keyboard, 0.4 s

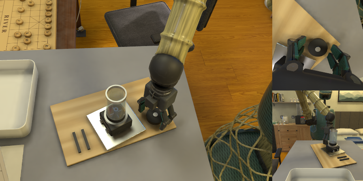R 113 776 461, 0 100 0, 72 0 -69, 79. Camera 813, 5 81 58, 100 -7 0

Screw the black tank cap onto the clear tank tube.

> x28
